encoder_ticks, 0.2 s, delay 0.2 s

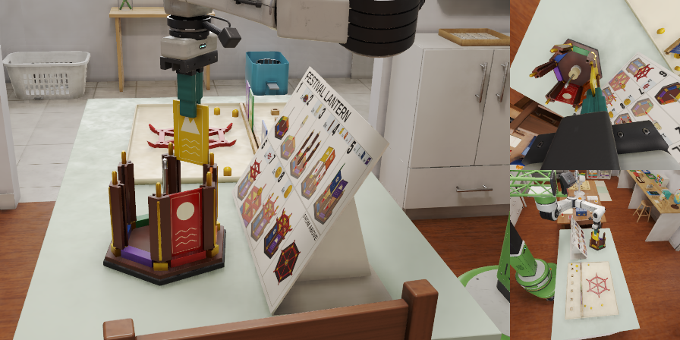R joints -70 75 90 113 -76 -96 -5, 714 80 235, 0 0 -100, -61 -79 0, 3. Torso joints 512. Base. Camera 768 1096 557, -15 -91 -39, -99 15 2
1257,2896,3071,3330,1188,956,1995,3,512,0,0,2048

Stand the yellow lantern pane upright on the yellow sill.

1253,2875,3095,3321,1218,972,2005,0,512,0,0,2048
